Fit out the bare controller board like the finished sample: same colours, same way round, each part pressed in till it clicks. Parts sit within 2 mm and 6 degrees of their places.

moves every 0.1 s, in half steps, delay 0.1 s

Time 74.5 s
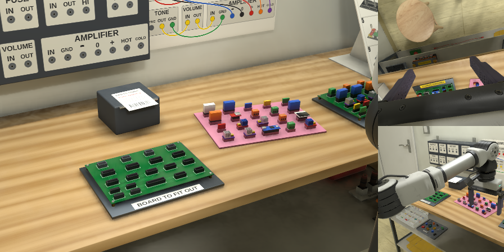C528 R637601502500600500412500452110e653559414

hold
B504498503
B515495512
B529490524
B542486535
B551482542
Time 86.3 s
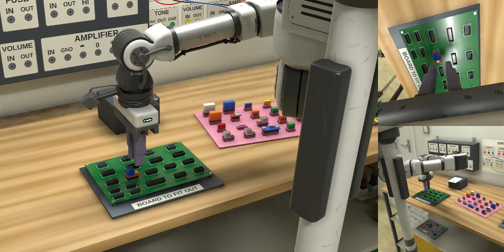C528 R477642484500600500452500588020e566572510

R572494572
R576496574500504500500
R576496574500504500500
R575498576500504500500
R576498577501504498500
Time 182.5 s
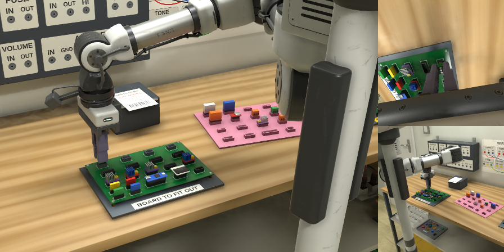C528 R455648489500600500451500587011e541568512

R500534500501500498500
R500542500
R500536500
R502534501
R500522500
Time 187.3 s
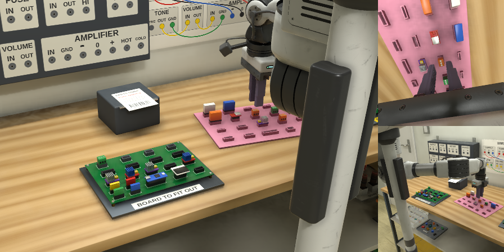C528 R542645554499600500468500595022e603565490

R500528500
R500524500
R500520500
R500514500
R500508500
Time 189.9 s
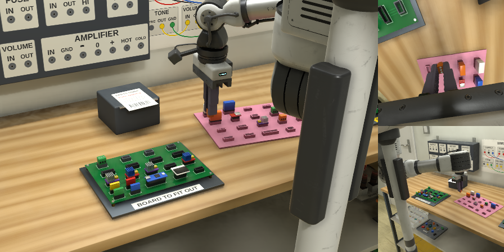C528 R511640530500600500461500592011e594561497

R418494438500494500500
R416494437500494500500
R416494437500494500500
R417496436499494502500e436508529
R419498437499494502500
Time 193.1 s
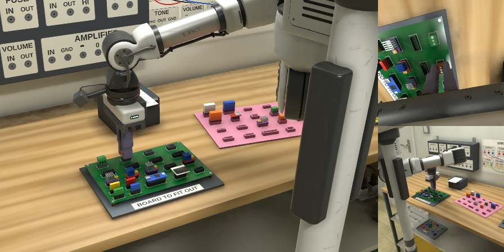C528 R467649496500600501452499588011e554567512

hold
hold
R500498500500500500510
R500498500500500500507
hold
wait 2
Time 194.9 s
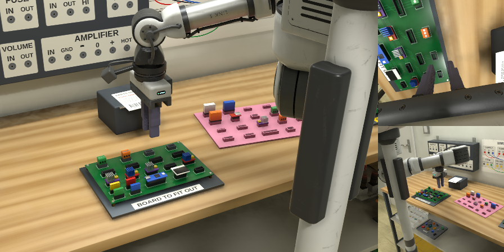C528 R482641509500600500454500589026e571562508

R578498566500506500500
R578500566500508500500
R578500566501508498500
R578500566501506498500
R578502566500506500500
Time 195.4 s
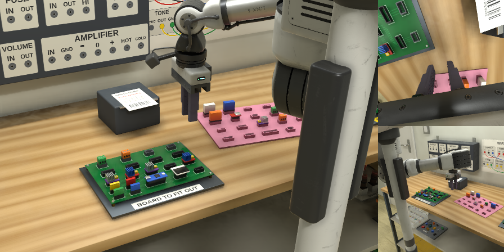C528 R505640529500600500461500592026e590561499

R579504564500508500500
R574506561500508500500
R567506557500506500500
R556508547500506500500
R542512535
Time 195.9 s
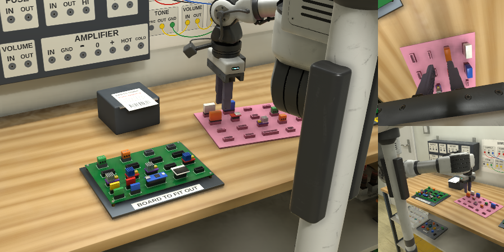C528 R523641544499600500466500594026e597563495

R528514524
R516514513501502498500
R506510506
hold
hold
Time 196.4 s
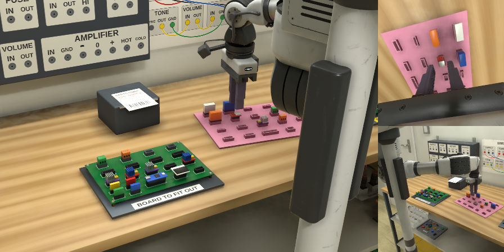C528 R529645550500600500468500595026e598565494

hold
R500512500
R500524500501498503500
R500530500
R500526500500500500500
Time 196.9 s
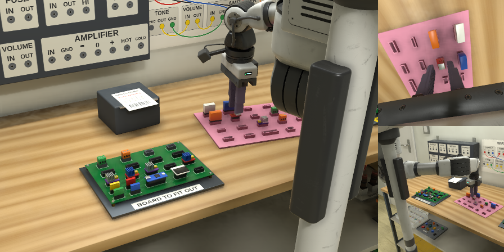C528 R529648550499600500467499595026e598566494

R498520499
R500514500
R502508501
R500504500
R500502500
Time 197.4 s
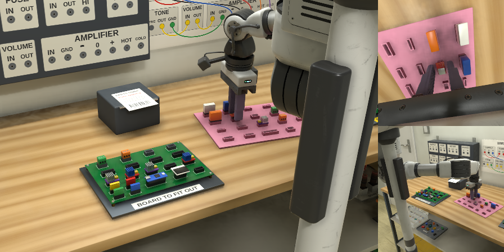C528 R529652550499600500468500595026e598569495

hold
R500500500500500500474
hold
hold
hold
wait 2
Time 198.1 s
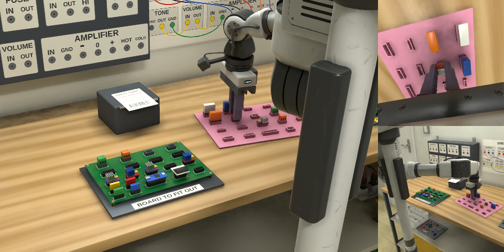C528 R529652550499600500468500595015e598569495

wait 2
R500494500
R500486500
R497476494
R495472484500504500500
R488476468500518500500
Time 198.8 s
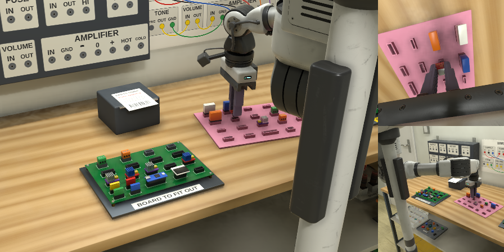C528 R529649549499600500468499595015e598567494

R483482456500538500500e513492489
R478484444500558500500e510486490
R477488439500572500500e510484490
R476490436500582500500
R478490437499590502500
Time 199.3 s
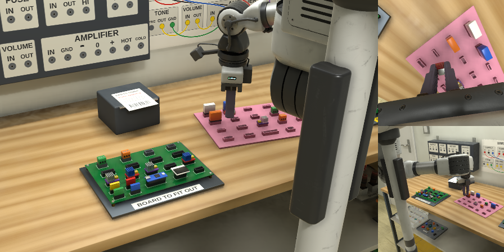C528 R524644535500600501515499599015e601563492

R478492437499592502500
R476494436499592502500
R476494436498592499500
R476492436498592499500
R476494436500592500500
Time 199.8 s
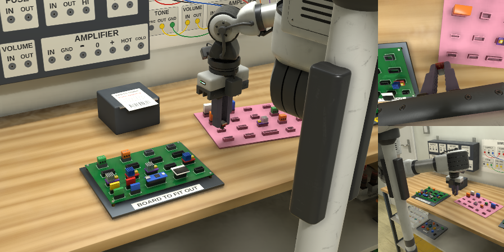C528 R518642518500600501584500554015e601558491

R476494436500594500500
R476496436499594502500e490494506
R475496438499592502500e491502509
R475498438499592502500
R476500436499592502500
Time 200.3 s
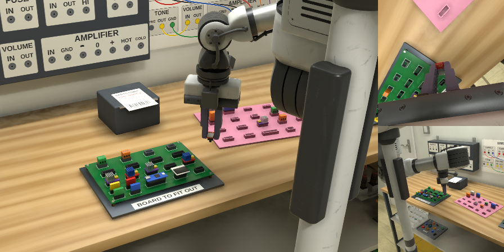C528 R511640499500600501593501464015e598556493

R477502442500586500500
R480504450498580499500
R485506462497566501500
R489510471499550502500
R494510483500528500500
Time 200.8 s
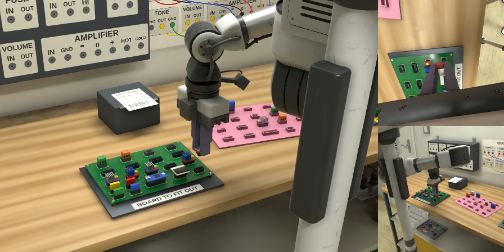C528 R506642487499600500552500415015e593556496

R498510492500510500500
hold
hold
hold
R500508500
R502514501
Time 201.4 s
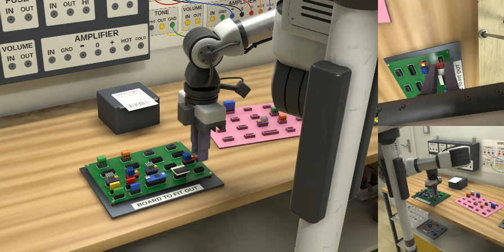C528 R506643486499600500548500412015e592557497

R499516502
R499516502
R500516500
R500514500
R500518500
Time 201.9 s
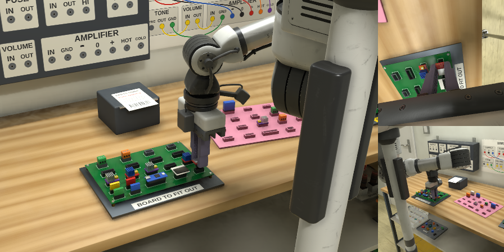C528 R506647486499600500548500412015e591560498

R500526500
R502534501
R502540501
R502536501
R502532501
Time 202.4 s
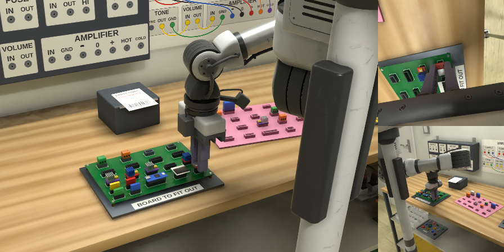C528 R506650486499600501549501413015e591561498

R502518501
R500504500
R500496500498502499500
R500492500
hold
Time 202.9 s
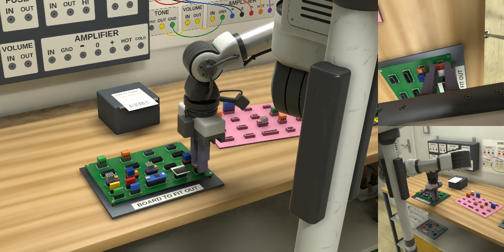C528 R506650486499600499548500412015e591561498

hold
R500496500
R502500501
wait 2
R500500500500500500510
R500500500500500500507
hold
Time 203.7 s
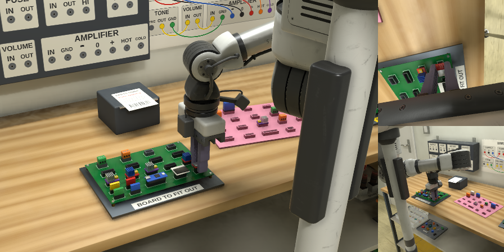C528 R506650486499600499548500412015e591561498

hold
hold
hold
R500496500
R500486500
R505476507
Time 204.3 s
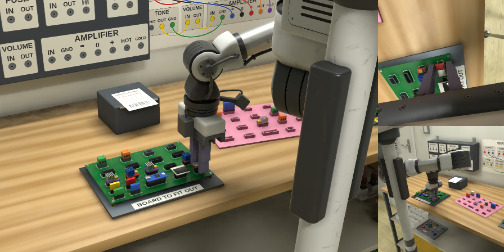C528 R506650486499600499548500412022e591561498

R514470519
R527472538500500500503
R541480555500502500500
R551488569500504500500
R556490577500506500500
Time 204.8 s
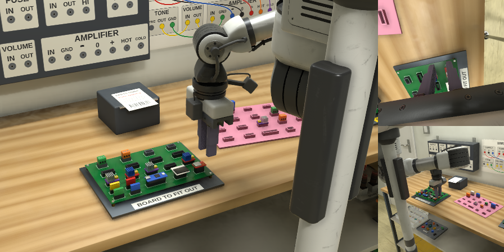C528 R513643495499600500547500412023e601555490

R557492582501508498500
R557496582501508498500
R557498582500508500500
R560498581500508500500e522512480
R560498581500508500500
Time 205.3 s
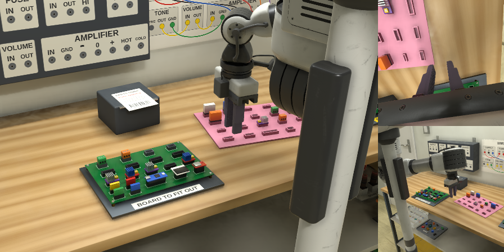C528 R528641518499600499541500409025e608556483

R557500582500508500500
R555504578503508499500
R551506569503508499500
R541508557501506498500
R530510544500506500500
